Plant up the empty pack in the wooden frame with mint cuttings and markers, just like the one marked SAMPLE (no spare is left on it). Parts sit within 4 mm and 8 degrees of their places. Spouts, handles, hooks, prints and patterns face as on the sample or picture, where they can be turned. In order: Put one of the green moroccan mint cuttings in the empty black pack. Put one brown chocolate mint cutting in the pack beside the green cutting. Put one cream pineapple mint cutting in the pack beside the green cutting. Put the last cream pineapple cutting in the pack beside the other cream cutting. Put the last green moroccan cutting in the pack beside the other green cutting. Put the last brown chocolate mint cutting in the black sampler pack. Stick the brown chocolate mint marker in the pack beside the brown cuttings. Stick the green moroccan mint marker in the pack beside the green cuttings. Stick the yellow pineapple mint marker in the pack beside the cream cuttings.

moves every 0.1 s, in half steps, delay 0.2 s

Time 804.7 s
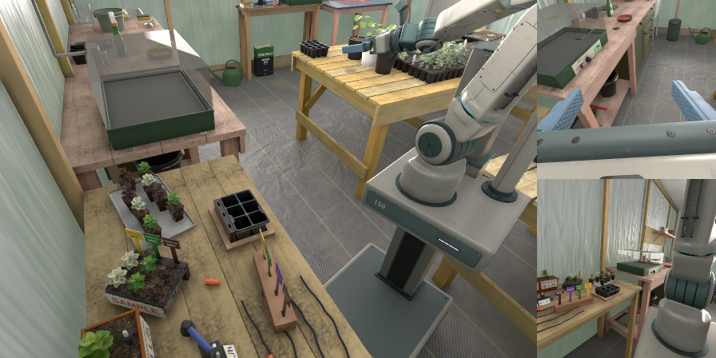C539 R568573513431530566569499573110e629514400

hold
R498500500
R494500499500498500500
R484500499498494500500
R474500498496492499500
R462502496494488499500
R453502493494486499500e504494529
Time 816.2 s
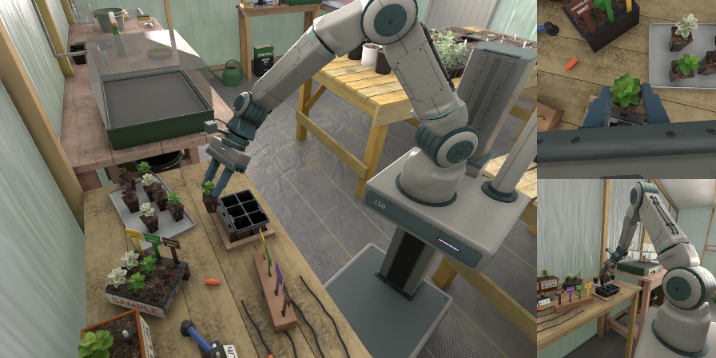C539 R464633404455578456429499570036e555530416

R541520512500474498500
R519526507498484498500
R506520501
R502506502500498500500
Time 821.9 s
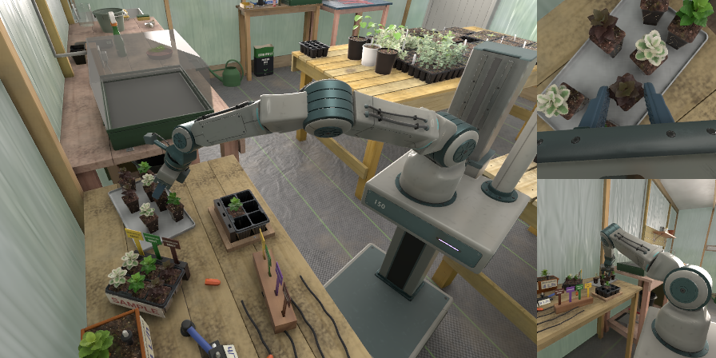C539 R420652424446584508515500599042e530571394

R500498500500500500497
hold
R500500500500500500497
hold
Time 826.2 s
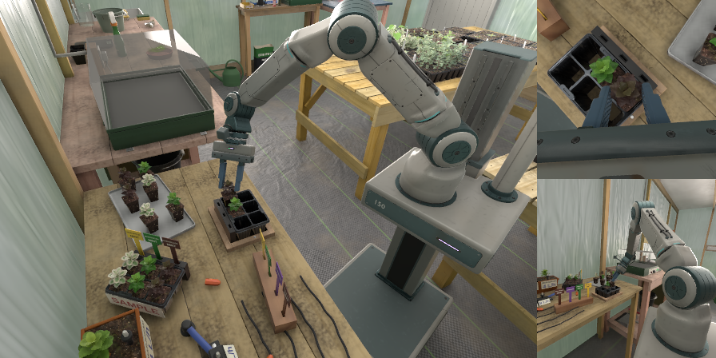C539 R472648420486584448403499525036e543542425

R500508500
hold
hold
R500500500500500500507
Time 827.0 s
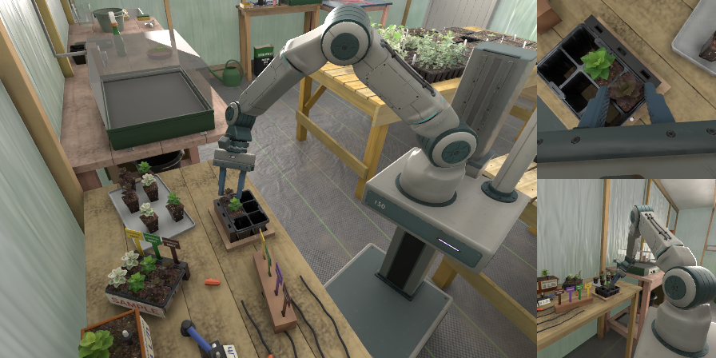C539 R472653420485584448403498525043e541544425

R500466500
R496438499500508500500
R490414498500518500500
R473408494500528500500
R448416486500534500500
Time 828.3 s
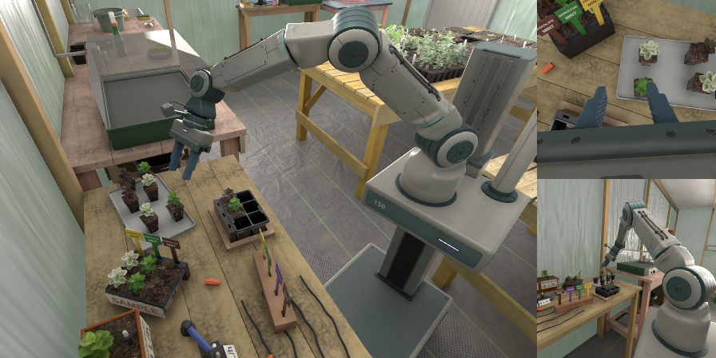C539 R439626410463584461426499568048e540545413

R446566481500518502500
R470558487500512502500
R489538494
R496516499
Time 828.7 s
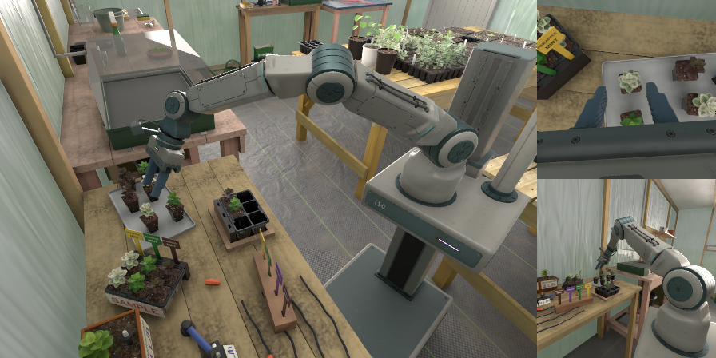C539 R422636405456584468440499580048e531561409

R500504502500502500500
hold
hold
R496514497
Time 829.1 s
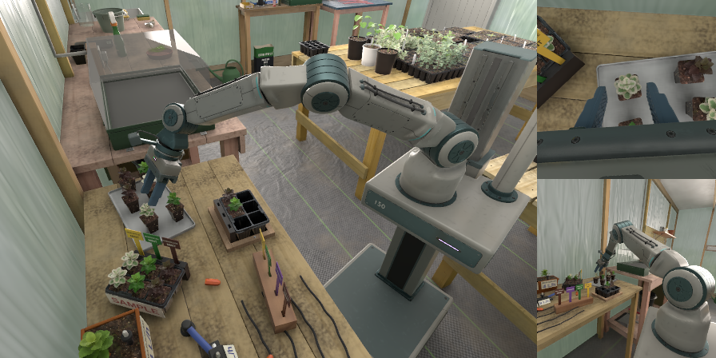C539 R420641404455584469442500582048e529564408

R494530497
R490542496
R490544496500500500497
R493538495
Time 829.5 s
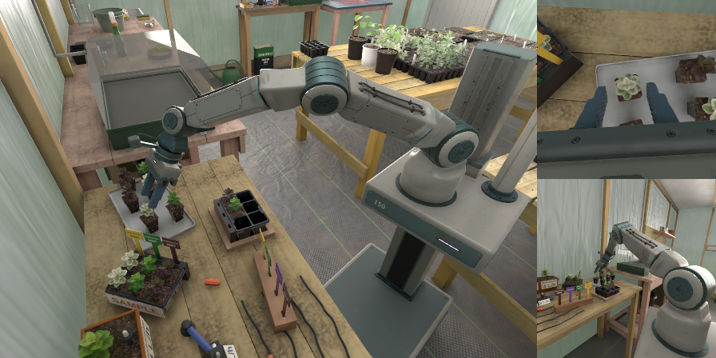C539 R420644404455584469443499582048e528566408

R495530495500502500496
R496514497
R498506498500500500497
R500500500
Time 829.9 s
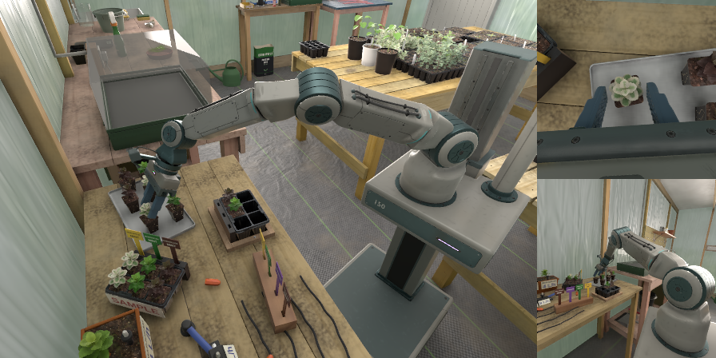C539 R418652403455584469443499582044e526571408

R500500500500500500497
R500498500
R500498500500500500497
hold
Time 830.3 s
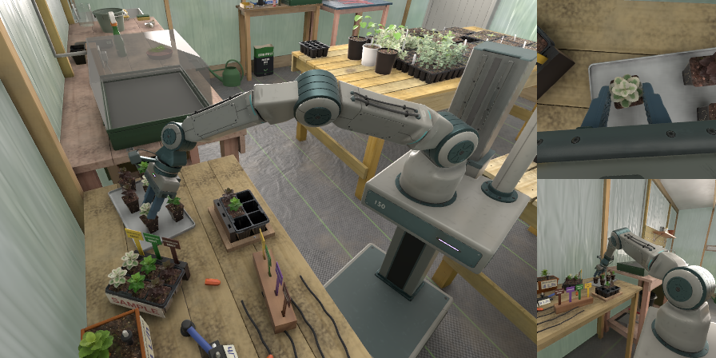C539 R418652402455584469443500582038e526572408

hold
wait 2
R500496500
R500478500500496500500
R502456498500490502500
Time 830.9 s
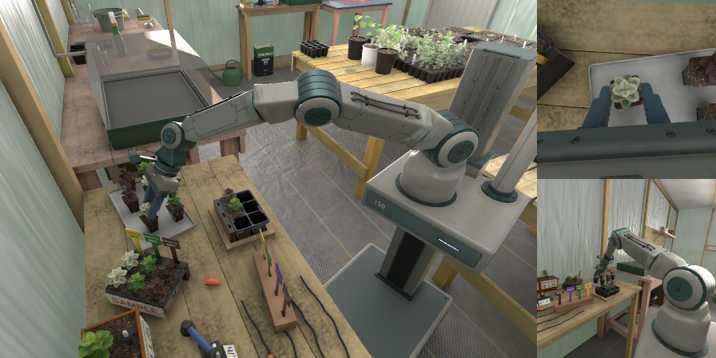C539 R418652402455584469443500582037e526572408

R509436497500480502500e507476507
R515428496500470500500
R523428494500464498500
R533436495500462498500
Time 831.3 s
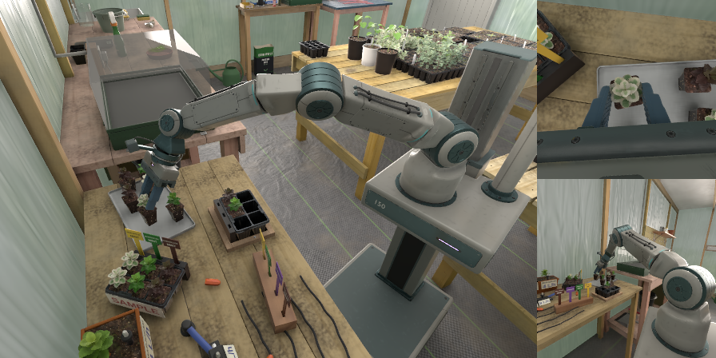C539 R419642402458583465435499576037e527569409

R545446495500462500500
R556456495500462500500
R566464494500462500500
R572472495500462500500
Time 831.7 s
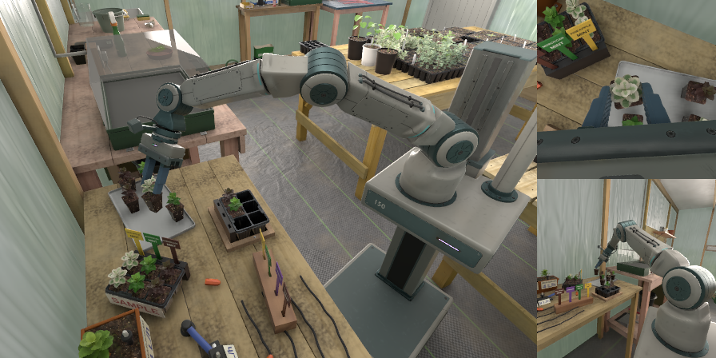C539 R427629401469584455417499555037e529562413

R580480494500462500500
R588486496500462498500
R594494495500462498500
R598498495500462498500
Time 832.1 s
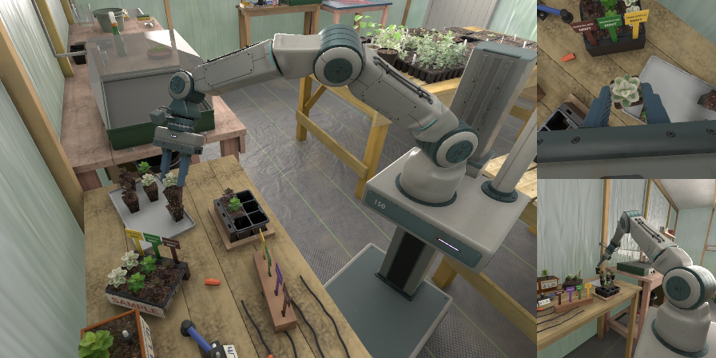C539 R440624400480584449406498533037e535552415

R600504496500462498500
R600506496500462498500
R596512495500462498500
R590522496500462500500
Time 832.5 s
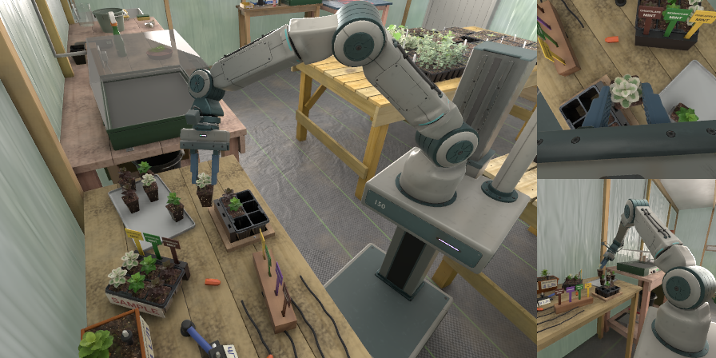C539 R463624399497584446400498503037e543541416

R571542497500466500500
R551558500500470498500
R526558502500478498500
R510548502500488498500
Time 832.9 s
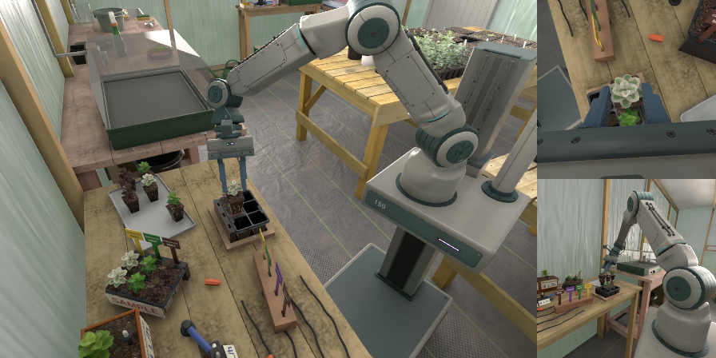C539 R480631398511584447403498477037e549536416

R502526500
R500508500500498500500
hold
hold
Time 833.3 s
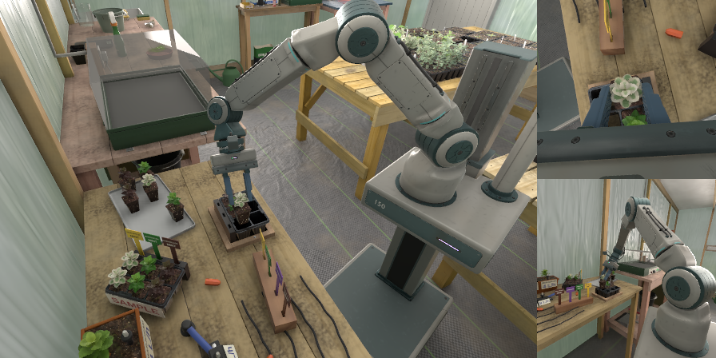C539 R483639399516584449405499469037e545540416

R500520500
R498542500
R498556500
R500554502
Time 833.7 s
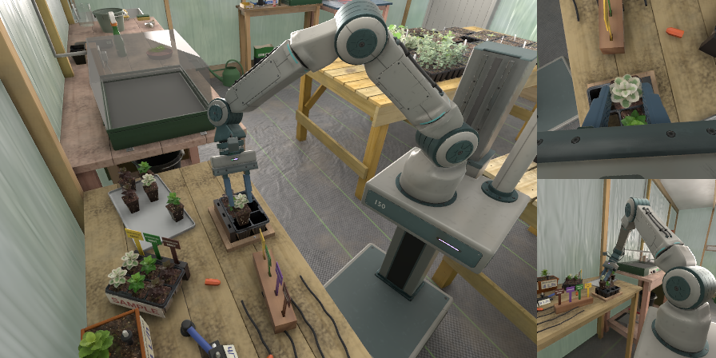C539 R483642399516584449405499469037e544541416

R502542500
R500530500
R500516500
hold
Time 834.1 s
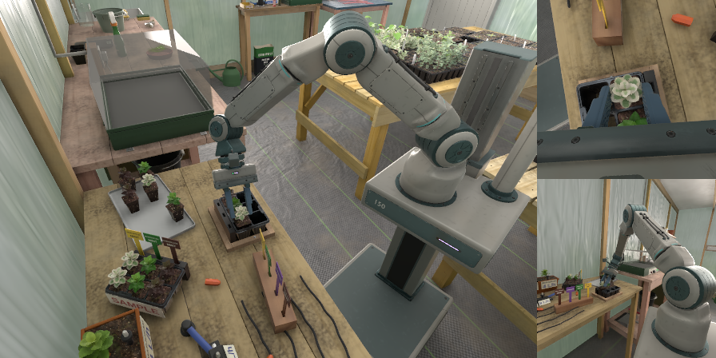C539 R482652399516584449405499469037e540546416

hold
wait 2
R500500500500500500507
hold
hold
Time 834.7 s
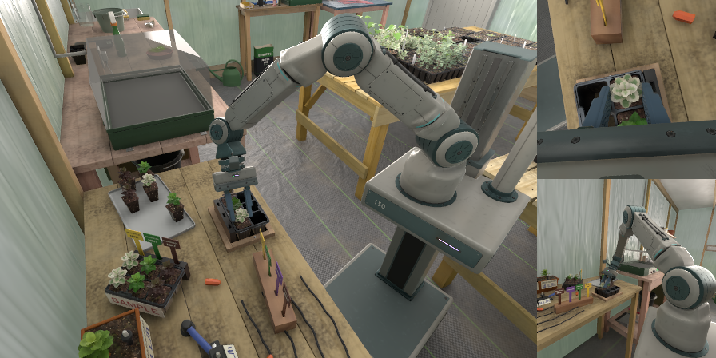C539 R482653399516584449405499469037e539547416

hold
R500488500
R500468500
R498446500500508500500
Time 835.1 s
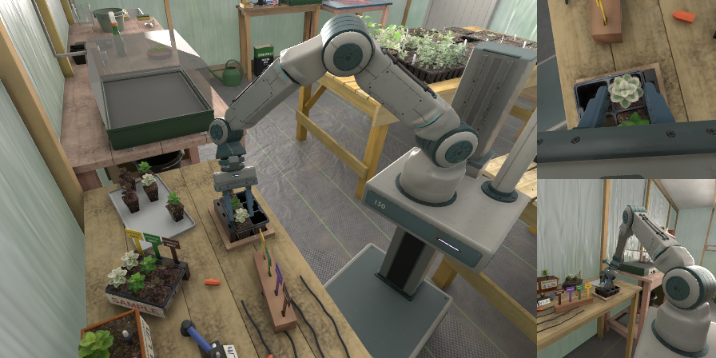C539 R482653399516584449405499469044e539547416

R496432499500520500500
R485436506500528500500
R463456518498534500500
R443478529498536500505
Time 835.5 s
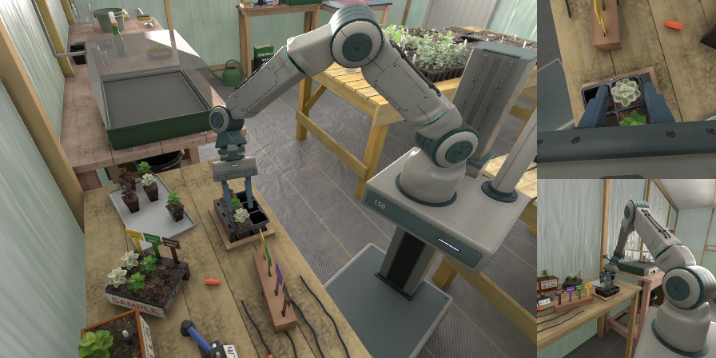C539 R482643399512584448403499475044e544541416

R434490534500536500500
R432494536500536500500
R429496537500538502500
R427500541500538502500
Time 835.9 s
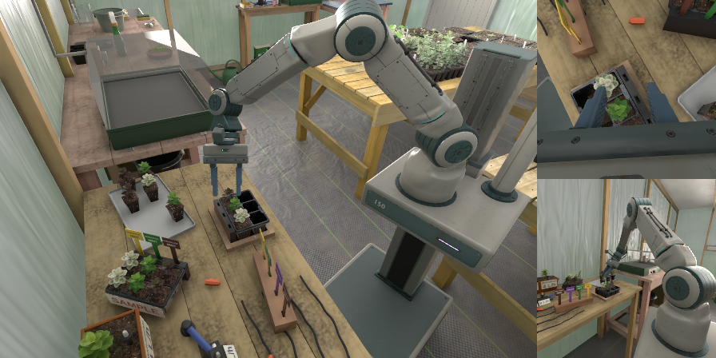C539 R471637404499584446400499500049e544540418

R427500541500538502500
R427500541500536500500
R425500541500536500500e473534504
R424500543500536502500e475536504
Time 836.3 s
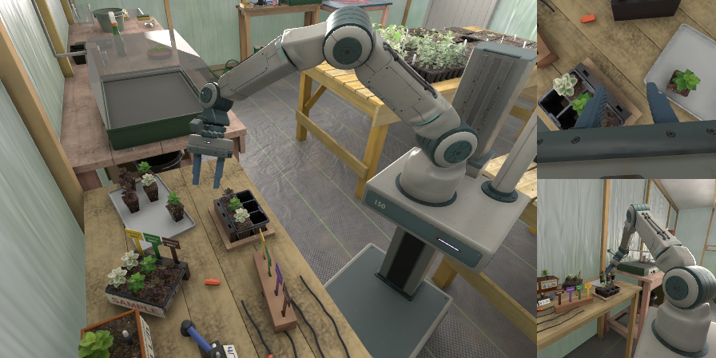C539 R456636412484584448404499528049e540545421

R426500543500538502500e475536506
R428500543500538502500
R428500543500538502500
R426502543500538500500
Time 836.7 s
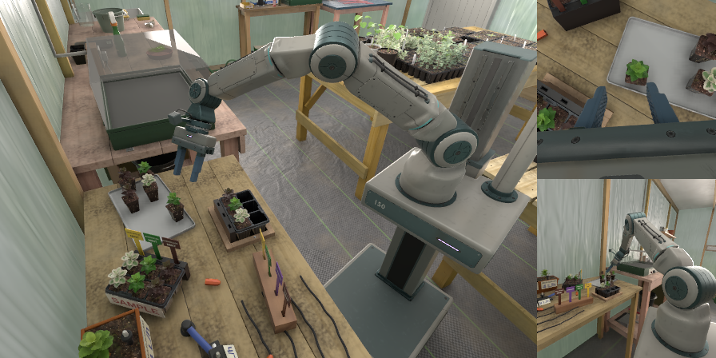C539 R440636421470583453415499552049e534553422

R426502543500536500500
R429506541500536502500
R433508538500534502500
R447514528500528502500
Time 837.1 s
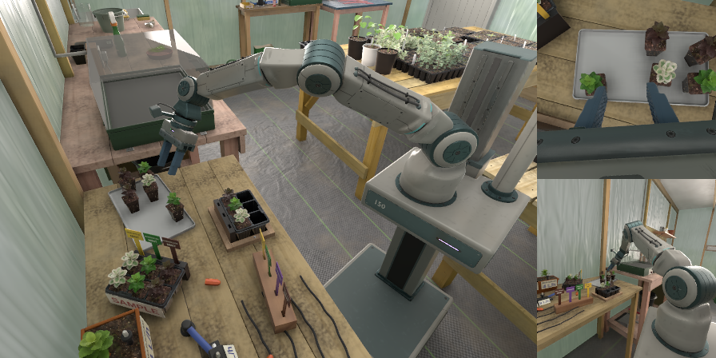C539 R425636430459583463432499573049e528563424

R465524515500520502500
R483522503500512500500
R494512499
hold
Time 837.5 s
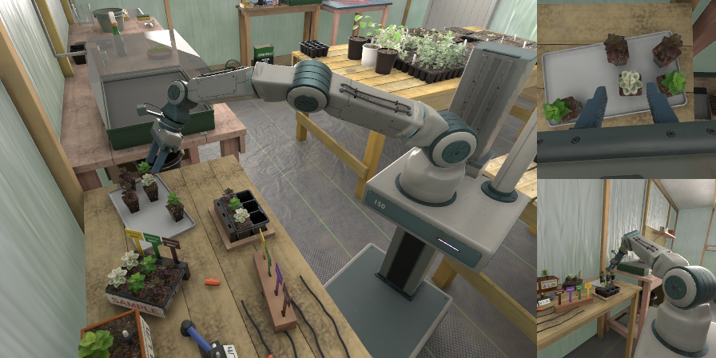C539 R414639436452583471448499586049e524574426

hold
hold
R496512497
R493528495502500502500
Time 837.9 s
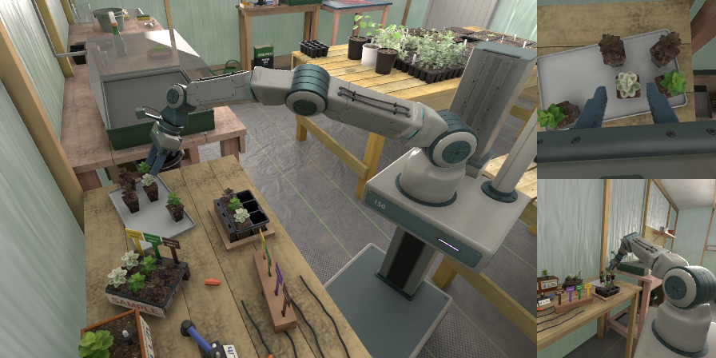C539 R413641436451583472450500587049e523575426

R489542494
R489544494500502500497
R488538496500502500496
R492528497
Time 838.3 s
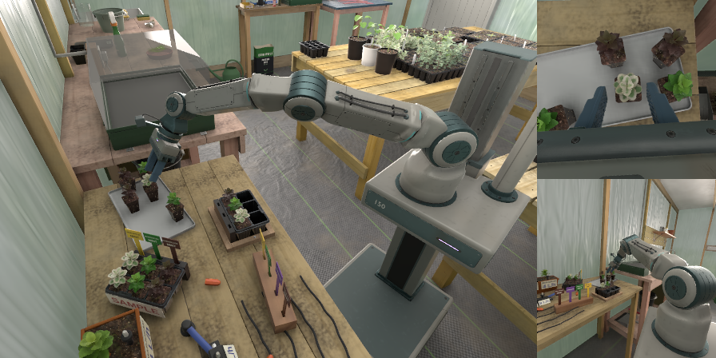C539 R411647435451583473450499587049e522579426

R496514497500500502497
hold
R500500500500500500497
hold
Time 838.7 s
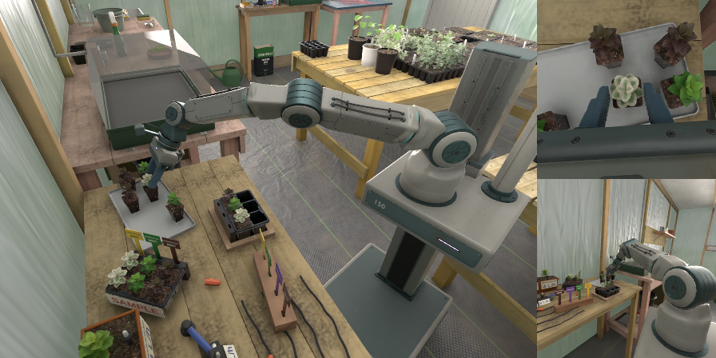C539 R410652435450582473451499587042e521584427

R500500500500500500497
hold
hold
hold
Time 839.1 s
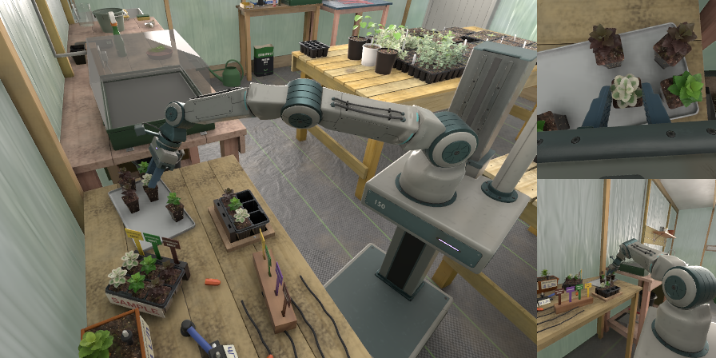C539 R410652435450582473451499587037e521584427

R500496500
R500478500
R502454498
R509428497
R517412493
R535408485500502500500
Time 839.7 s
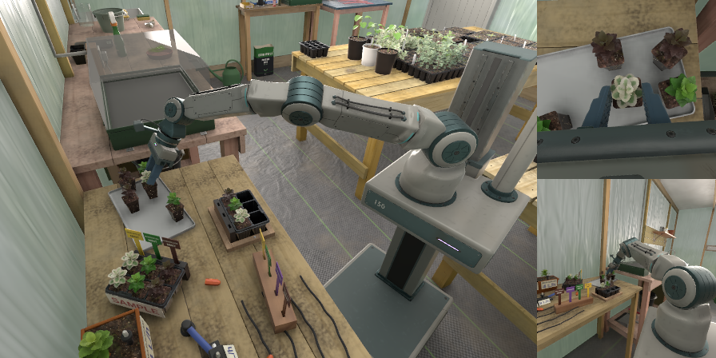C539 R410648435450582473451499587037e522581426

R556416478e544398454
R573432473500502500500
R584448469500502498500
R592462466500502498500
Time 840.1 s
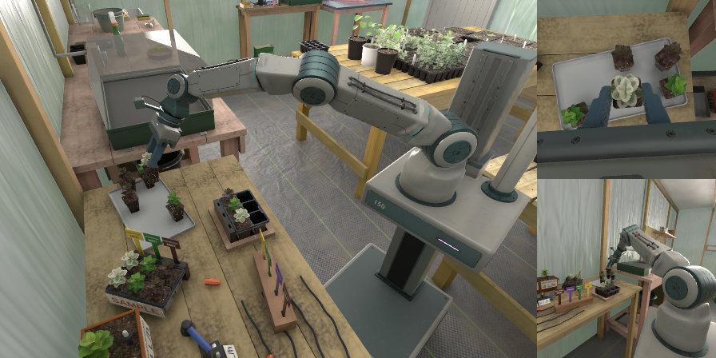C539 R417630432450582473452499587037e528564421

R597474463
R599484463500502500500
R599492463
R601496461500502498500
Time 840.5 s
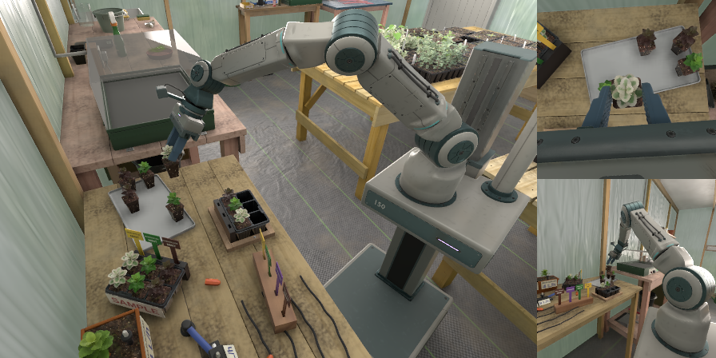C539 R436621425449582474453499588037e543543412

R601500461
R599504463
R599506463500502498500
R599508463
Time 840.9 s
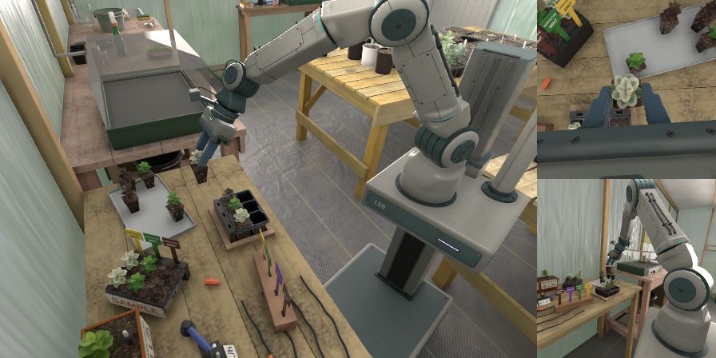C539 R457620417449582475454499589037e560528409

R599512463
R597520465500502500500
R590530466
R567552474
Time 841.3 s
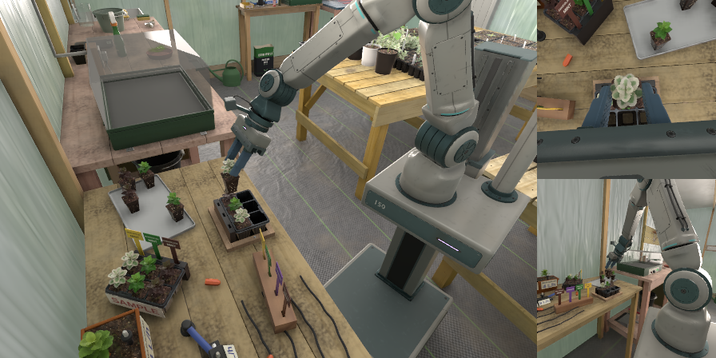C539 R478621409449582476455499589037e576519410

R539572486
R515570496
R504550501
R500524500500500500500
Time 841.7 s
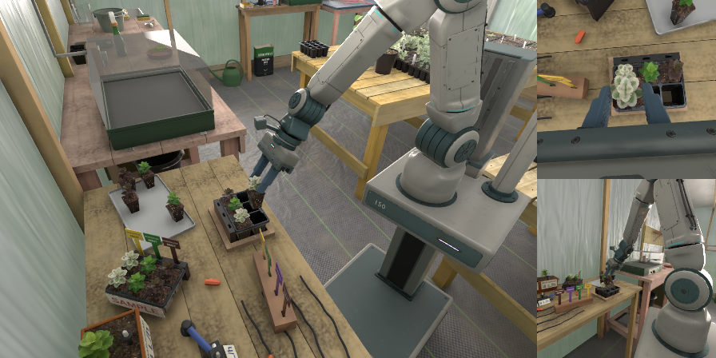C539 R492632404448582476456499590037e580517412

R500508500
hold
hold
hold
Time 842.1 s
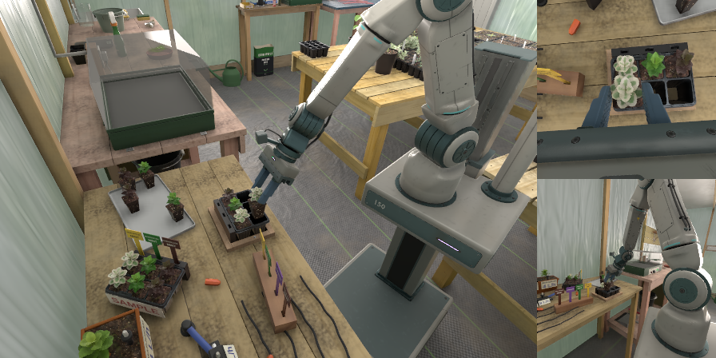C539 R493639404449582476456499590037e574519410

R498522498500504500500
R498542498
R499556496500504498500
R500554500
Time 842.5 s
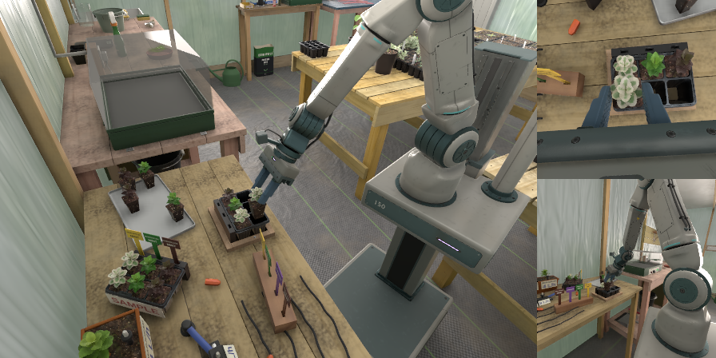C539 R493640404448582477457499590037e573520410

R500544500
R500530502
R500514502
hold
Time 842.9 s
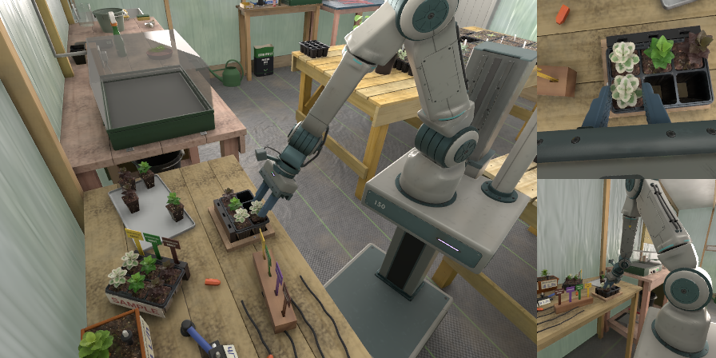C539 R493651403449583478459499591037e564526404

hold
R500500500500500500506
hold
hold
